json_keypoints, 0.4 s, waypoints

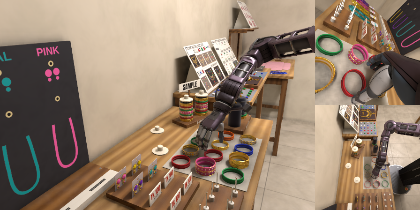R 462 -55 55, 0 0 -100, 58 82 0, 74, tips 13 -4 105, 18 82 105, 4 82 105, -10 82 102, -23 83 88. Base. Camera 388 688 454, 33 -89 -32, -94 -34 -4
{"arm": {"points": [461.6, -54.8, 174.9, 434.7, -93.2, 55.0, 488.6, -16.6, 54.9], "thumb": [12.9, -4.1, 104.6], "index": [18.0, 82.2, 105.0], "middle": [3.5, 82.3, 105.4], "ring": [-10.3, 82.5, 102.4], "little": [-23.4, 83.0, 88.4]}, "base": [0.0, 0.0, 0.000]}

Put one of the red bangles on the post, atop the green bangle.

{"arm": {"points": [461.6, -55.9, 136.6, 434.6, -94.6, 16.6, 488.8, -17.4, 16.6], "thumb": [13.0, -3.5, 104.6], "middle": [3.5, 82.4, 105.3], "ring": [-10.3, 82.5, 102.3], "little": [-23.5, 82.4, 89.1]}, "base": [0.0, 0.2, 0.000]}
